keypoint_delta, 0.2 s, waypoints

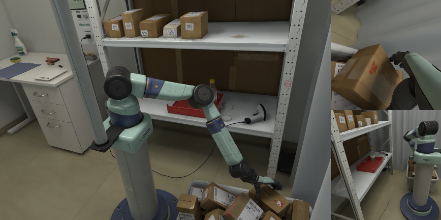R 397 1025 793, 26 88 -39, 84 0 55, 96, tips 15 -25 116, 21 118 117, 4 120 117, -13 120 113, -28 117 93. Camera 1396, -5 52 86, 99 10 0

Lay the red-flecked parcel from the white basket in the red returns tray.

R500502499501500500501500500t500505503i500496503m500494505r500496503l500496504
